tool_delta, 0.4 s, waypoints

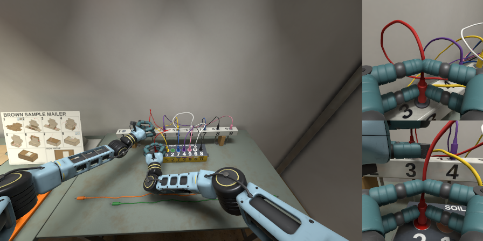R -145 498 467, -16 -4 99, 99 -1 16, 0, tips 19 -5 107, 19 6 108, -19 10 107, -19 -11 106. L -170 429 559, 54 -1 84, 84 2 -54, 0, tips 19 5 108, 19 -6 108, -19 -11 107, -19 10 107. Base. Camera 1395, 0 59 81, 100 0 0

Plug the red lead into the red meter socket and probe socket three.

R487500501500500500500t500510492i500486488m500487491r500513491 L487500501500499500501t500489491i500516486m500514488r500485488 B500500500
